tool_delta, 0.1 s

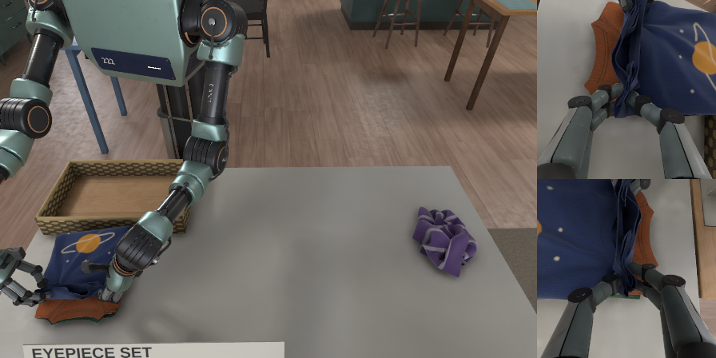R -533 803 509, 56 83 -2, 10 -10 -99, 2, tips 0 -9 146, 12 10 148, -12 11 147. L -384 803 520, -54 83 14, -10 -23 97, 2, tips 0 8 146, 12 -10 148, -12 -11 147. Base. Camera 872, 0 66 75, 100 0 0

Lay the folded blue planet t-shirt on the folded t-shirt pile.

R499501501498500500498t500516492i500486494m500488495 L500498500501500501498t500484492i500515494m500512495 B500500500
